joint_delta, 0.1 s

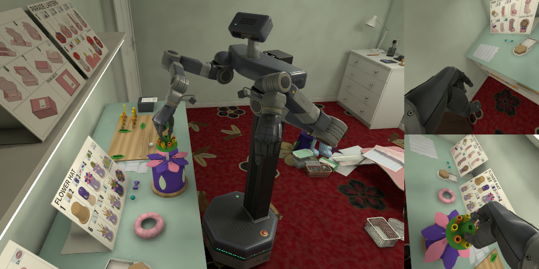R joints 5 107 -95 83 78 -65 56, 508 111 1102, 0 0 -100, 88 47 0, 13, tips 15 28 124, 15 66 125, 7 45 63, -10 43 56, -22 41 51. L joints 104 92 -45 106 75 -107 43, 302 519 1219, 0 0 -100, -64 -77 0, 26, tips 15 -18 125, 15 -75 126, 6 -44 74, -10 -40 66, -22 -39 60. Torso joints 616. Base. Camera 736 1095 1730, -32 -79 -53, -93 38 0

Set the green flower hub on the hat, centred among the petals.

R501495497503492505505487t501510498i501490498m500500500r500500500l500500500 L500500500500500500500501t500500500i500500500m500500499r500500500l500500500
